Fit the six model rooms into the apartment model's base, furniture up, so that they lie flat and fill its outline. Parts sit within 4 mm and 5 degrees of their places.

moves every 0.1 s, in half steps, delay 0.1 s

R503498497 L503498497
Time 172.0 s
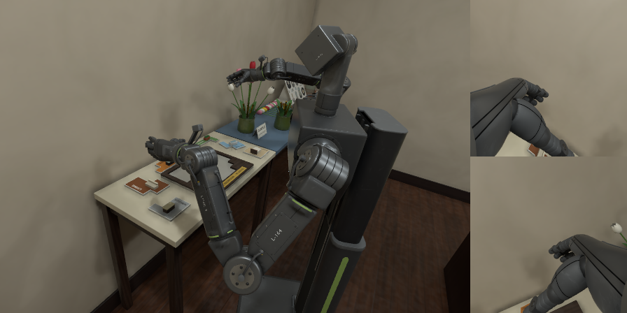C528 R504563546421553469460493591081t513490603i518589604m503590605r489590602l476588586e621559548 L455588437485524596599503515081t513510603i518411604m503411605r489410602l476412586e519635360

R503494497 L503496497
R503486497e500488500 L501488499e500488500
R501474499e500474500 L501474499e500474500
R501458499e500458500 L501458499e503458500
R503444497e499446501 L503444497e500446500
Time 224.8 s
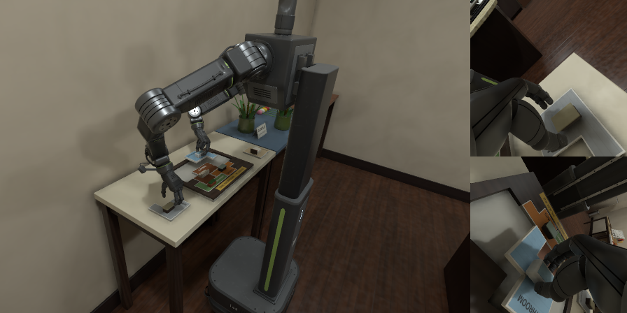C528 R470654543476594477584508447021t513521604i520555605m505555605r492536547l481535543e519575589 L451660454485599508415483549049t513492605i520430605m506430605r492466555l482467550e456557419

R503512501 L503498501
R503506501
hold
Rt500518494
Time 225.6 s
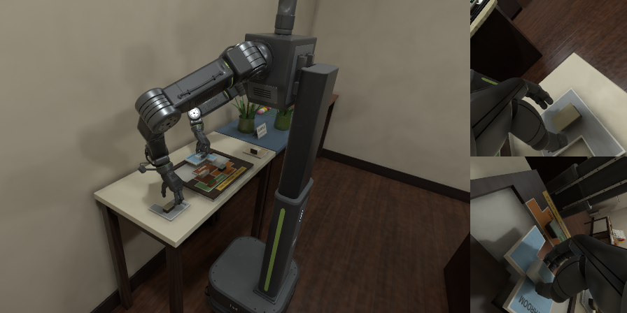C528 R470656542476594477584508447021t511521604i520555605m505555605r492536547l481535543e519576587 L452659454486599508415483549049t513492605i520430605m506430605r492466555l482467550e456557419

R502508503496500497500 L504518503501500502500t500495500i500505500m500505500
R503514505495500496500 L504528503
R503514505 L503534501t500495500i500505500m500505500
R502516503 L503532501t500496500i500505500m500505500
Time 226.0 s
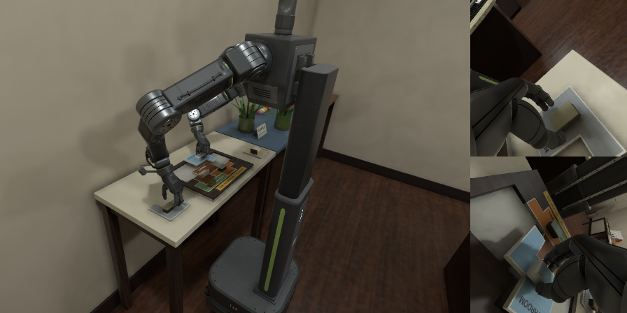C528 R470658543478594475584506447021t511521604i520555605m505555605r492536547l481535543e518577586 L452663454485598509415483549041t513488605i520435605m506434605r492466555l482467550e456559420

R504514503t503518495m500491496 L503526501t500496500i500505500m500505500
R503516501 L503516501t500496500i500505500m500505500
R503516501 L503508501t500496500i500505500m500505500
R503516501 Lt500496500i500505500m500505500
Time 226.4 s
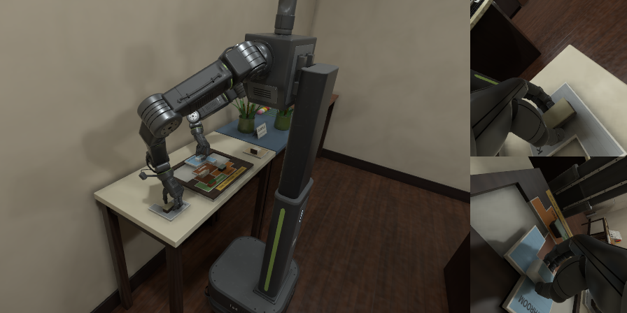C528 R470661543478594475584505447021t512521604i520555605m506555605r492536547l481535543e518578583 L452667454485598509415483549030t513483605i520441605m506440605r492466555l482467550e456562422

R503514501 Lt500496500i500505500m500505500
R501512502 Lt499495500i500505500m500505500
R499508503 Lt499500500i500501500m500505500
Lt500493499i500503499m499502499
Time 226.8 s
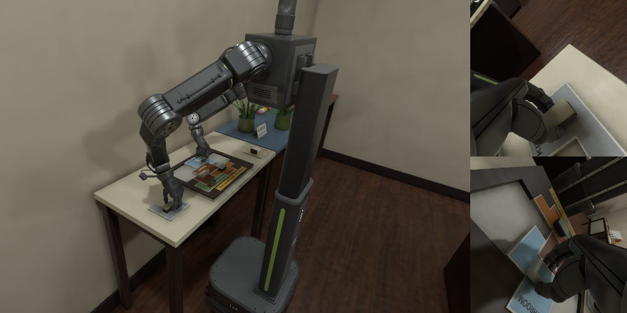C528 R470663543478594475584505446021t512521604i520555605m506555605r492536547l481535543e517579581 L452667454485598509415483549023t513480605i520445606m506445606r492466555l482467550e456562422

Lt501486496i499506498m499505497r500500498l500500498
Lt502479494i499508497m499507496
Lt502481495r500500497
Li499510497m500509497l501500498
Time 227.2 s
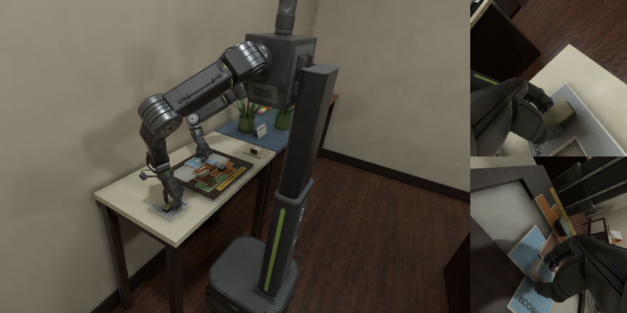C528 R470664543478594475584505447021t512521604i520555605m506555605r492536547l481535543e517579580 L452667454485598509415483549020t513478604i520446605m505446605r492466554l482467548e456562422

Lt502482495r500500498
Lr500500498l501499498
hold
Rt501509498i499495499m500495499 L503490501r500500498l500500498
R501498502t501500500i500499500m500499500 L503472501
Rt500499500i500501500m500501500 L504446503r500500498l500500498
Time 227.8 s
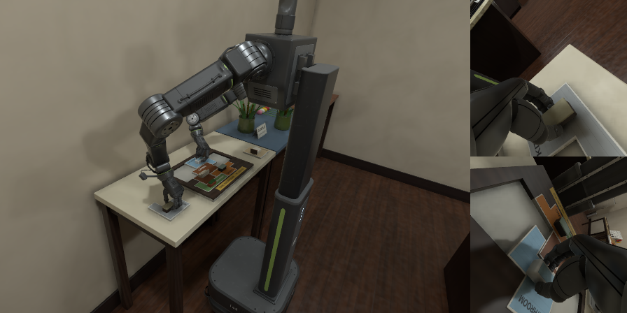C528 R470664543478594475584505447021t512521604i520555605m506555605r492536547l481535543e517579580 L452667454485598509415483549020t513478604i520446605m505446605r492466551l483466546e456562422

R501496502t500498500i500501500m500501500 L503420505500498500500
R501494502t500498500i500502500m500502500 L507416517500492500500
R503490501t500497500i500502500m500502500 L515432535499484498500r499499499l500499499e493468488
R503474501t500492500i500509499m500509499r500499503l501498502 L528458562501474497500
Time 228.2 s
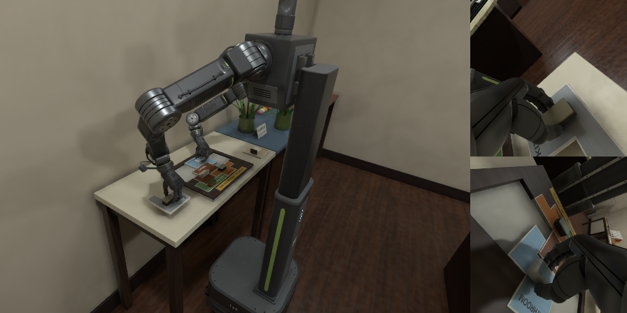C528 R470663543478594475584505447026t512519604i520558606m506558606r492536547l481535543e517579580 L452657455485598509414482548019t513478604i520446605m505446605r492467549l482466544e456556418

R504446503t500488500i500514499m499514499l500499502 L540480592500462496500
R513434507t500484500i500517499m499517499r500498506l500499503e512470558 L549490617502450495500
R527440515t500486500i500514500m499514500r500500504l500499502e518468565 L557496633501442493500r500499499
R552460531504500500500l501498503e527462577 L561496642501438493500
